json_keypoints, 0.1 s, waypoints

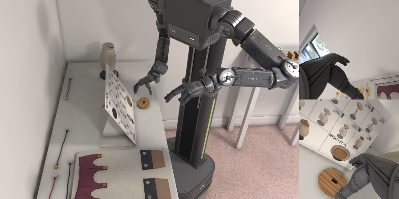R 150 -229 82, 2 5 -100, 61 -79 -2, 81, tips 13 -10 103, 17 87 105, 4 89 105, -11 90 102, -24 87 86. L 470 262 463, 50 -35 -79, -81 14 -57, 81, tips 13 10 103, 20 -89 104, 5 -89 105, -8 -33 56, -18 -33 50. Base. Camera 1168 784 1124, -58 -54 -60, -70 71 4
{"right": {"points": [147.4, -234.2, 201.6, 119.2, -189.2, 82.9, 181.1, -268.5, 80.7], "thumb": [12.6, -9.8, 103.3], "index": [17.4, 86.7, 105.0], "middle": [3.6, 88.7, 105.4], "ring": [-10.8, 89.9, 102.4], "little": [-23.6, 87.3, 86.1]}, "left": {"points": [410.0, 304.1, 558.1, 429.3, 269.2, 434.3, 510.7, 255.1, 491.8], "thumb": [12.8, 10.3, 103.2], "index": [19.7, -89.1, 104.3], "middle": [5.2, -89.2, 105.4], "ring": [-8.5, -33.4, 55.6], "little": [-17.7, -32.7, 49.9]}, "base": [0.0, 0.0, 0.000]}

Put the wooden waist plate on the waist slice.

{"right": {"points": [143.2, -225.1, 151.5, 117.8, -180.5, 31.9, 179.6, -260.0, 31.5], "thumb": [12.6, -9.9, 103.2], "index": [17.3, 88.4, 104.8], "middle": [3.6, 88.8, 105.4], "little": [-23.6, 87.4, 86.4]}, "left": {"points": [410.0, 302.8, 558.4, 429.2, 267.8, 434.5, 510.6, 253.7, 492.0], "thumb": [12.7, 10.0, 103.7], "index": [19.7, -88.7, 104.4], "middle": [5.2, -89.4, 105.4], "ring": [-8.6, -33.4, 54.9], "little": [-17.4, -32.7, 49.9]}, "base": [0.0, -0.1, 0.000]}
